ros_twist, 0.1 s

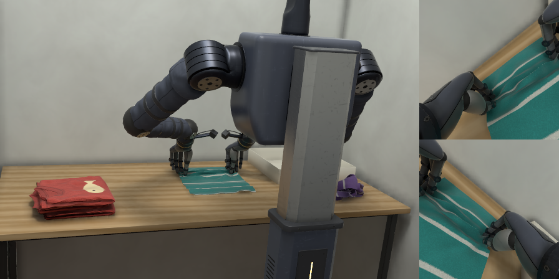R 619 -90 16, 2 4 -100, 100 8 2, 0, tips 16 40 125, 22 53 126, 3 51 125, -13 47 122, -27 49 109. L 626 96 17, 3 -5 -100, -100 7 -3, 1, tips 15 -35 125, 21 -50 125, 4 -52 126, -12 -52 122, -28 -53 109. Base. Camera -1134 630 610, 91 -32 -24, -32 -95 7

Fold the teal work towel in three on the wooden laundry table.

right_twist: {linear: {x: 0.000, y: 0.000, z: 0.000}, angular: {x: 0.00, y: 0.00, z: 0.00}}
right_gripper: {position: 0.000}
right_thumb: {thumb_x: 0.000, thumb_y: 0.000, thumb_z: 0.000}
right_index: {index_x: 0.000, index_y: 0.000, index_z: 0.000}
right_middle: {middle_x: 0.000, middle_y: 0.000, middle_z: 0.000}
right_ring: {ring_x: 0.000, ring_y: 0.000, ring_z: 0.000}
right_little: {little_x: 0.000, little_y: 0.000, little_z: 0.000}
left_twist: {linear: {x: -0.016, y: -0.003, z: -0.006}, angular: {x: 0.00, y: 0.00, z: 0.00}}
left_gripper: {position: 0.000}
left_thumb: {thumb_x: 0.000, thumb_y: 0.000, thumb_z: 0.000}
left_index: {index_x: 0.000, index_y: 0.000, index_z: 0.000}
left_middle: {middle_x: 0.000, middle_y: 0.015, middle_z: 0.003}
left_ring: {ring_x: 0.000, ring_y: 0.016, ring_z: 0.000}
left_little: {little_x: 0.000, little_y: 0.000, little_z: 0.000}
cmd_vel: {linear: {x: 0.000, y: 0.000}, angular: {z: 0.00}}
